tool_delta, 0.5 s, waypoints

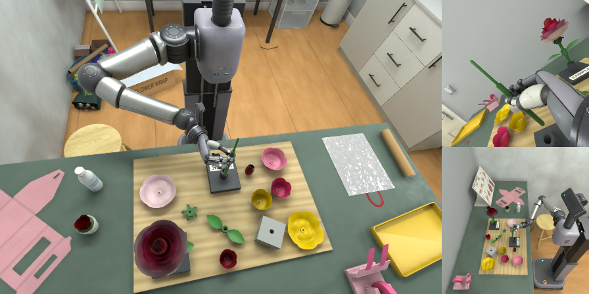R 88 573 293, 97 0 -25, -25 0 -97, 3, tips 12 31 105, 20 46 106, 6 48 105, -9 36 47. Base. Camera 1713, 9 86 49, 99 -10 0

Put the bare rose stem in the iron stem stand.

R495486492501500500497t504516495i498490496m500496498r500500500
